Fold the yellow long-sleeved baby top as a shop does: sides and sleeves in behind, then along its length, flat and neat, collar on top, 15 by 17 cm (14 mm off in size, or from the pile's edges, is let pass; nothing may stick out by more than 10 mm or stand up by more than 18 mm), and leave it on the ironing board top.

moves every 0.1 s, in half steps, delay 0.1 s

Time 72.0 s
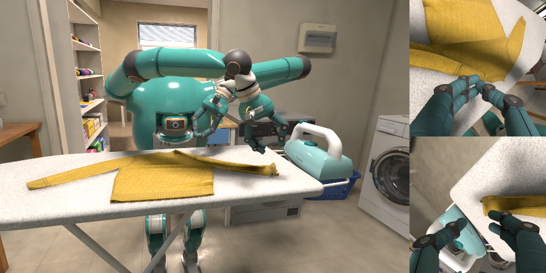C516 R543548400547588508417541538035t500473645i512525647m488526646e449499428 L492553437448579468415456529000t500504645i512496647m488496647e589496488

R433484492492486507500e445464485
R425486490492486507500
R421486490494486507500
R417490489495484508500
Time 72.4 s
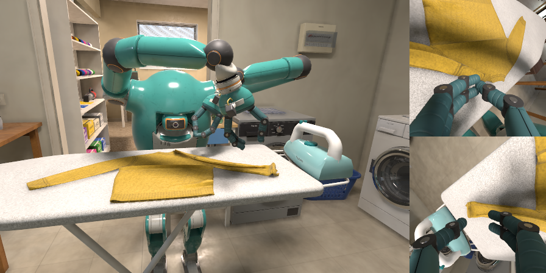C516 R526544398541591507411538526035t500473645i512525647m488526646e436492424 L492553437448579468415456529000t500504645i512496647m488496647e589496488

R417490491493484509500
R417490491493484509500
R417492491495486508500 L500500500
R420494492497486508500
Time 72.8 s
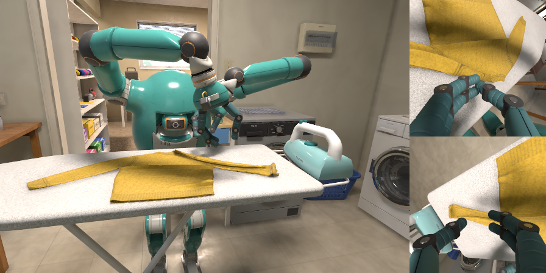C516 R508542396535593507407534513035t500473645i512525647m488526646e421488421 L492553437448579468415456529000t500504645i512496647m488496647e589496488

R425496495496486506500e443484503
R429498495496488506500e446486504
R433498498496490506500 L500500500
R433500498496490506500
